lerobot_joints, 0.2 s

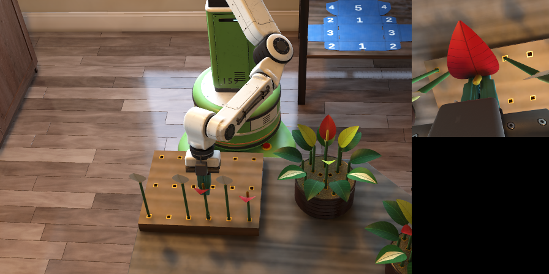R joints -45 55 80 77 -46 -78 -29, 903 2 933, 25 0 -97, 0 -100 0, 7. Torso joints 583. Base. Camera 2089 247 2351, -70 -13 -71, -11 99 -8
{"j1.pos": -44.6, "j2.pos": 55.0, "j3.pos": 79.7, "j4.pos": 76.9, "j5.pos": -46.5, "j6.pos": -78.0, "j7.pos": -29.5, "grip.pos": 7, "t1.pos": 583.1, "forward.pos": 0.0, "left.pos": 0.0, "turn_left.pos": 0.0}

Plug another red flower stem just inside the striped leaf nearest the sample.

{"j1.pos": -45.4, "j2.pos": 57.3, "j3.pos": 78.7, "j4.pos": 80.4, "j5.pos": -48.3, "j6.pos": -81.7, "j7.pos": -30.8, "grip.pos": 0, "t1.pos": 582.9, "forward.pos": -0.1, "left.pos": 0.1, "turn_left.pos": 0.0}
